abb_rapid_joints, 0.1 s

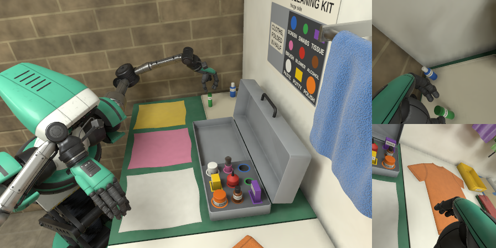R joints 122 40 -58 121 -103 112 -108, 488 -92 173, 0 0 -100, 100 0 0, 96, tips 15 -12 123, 21 106 124, 4 106 125, -13 107 122, -28 104 102. L joints 91 124 -53 100 77 -80 49, 340 693 121, 0 0 -100, -37 -93 -1, 34, tips 15 -22 125, 23 -71 125, 6 -72 125, -10 -40 66, -22 -39 60. Torso joints 67. Base. Camera 967 -340 707, -52 66 -55, 82 56 -10
T_ROB_R: MoveAbsJ [121.6,40.2,-57.6,120.9,-102.8,111.8,-108.0], vmax, fine, tool0;
T_ROB_R: g_MoveTo 96.0;
T_ROB_R: Set_thumb [14.9,-12.0,123.1];
T_ROB_R: Set_index [21.1,105.6,124.2];
T_ROB_R: Set_middle [3.9,106.3,125.3];
T_ROB_R: Set_ring [-12.5,106.7,121.6];
T_ROB_R: Set_little [-28.1,104.4,102.2];
T_ROB_L: MoveAbsJ [90.8,123.7,-53.2,99.9,77.3,-80.4,49.3], vmax, fine, tool0;
T_ROB_L: g_MoveTo 34.5;
T_ROB_L: Set_thumb [15.1,-22.1,124.7];
T_ROB_L: Set_index [23.4,-71.3,125.3];
T_ROB_L: Set_middle [6.3,-71.9,124.9];
T_ROB_L: Set_ring [-10.1,-40.4,66.2];
T_ROB_L: Set_little [-21.7,-38.7,59.5];
Set_torso [66.8];
Set_base [0.0,0.0,0.0];

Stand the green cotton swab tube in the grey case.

T_ROB_L: MoveAbsJ [91.3,124.6,-55.5,98.8,77.2,-78.3,48.1], vmax, fine, tool0;
T_ROB_L: g_MoveTo 34.6;
T_ROB_L: Set_thumb [14.4,-22.7,124.7];
T_ROB_L: Set_middle [6.3,-71.8,125.4];
T_ROB_L: Set_ring [-10.2,-40.6,65.9];
T_ROB_L: Set_little [-21.4,-38.7,59.5];
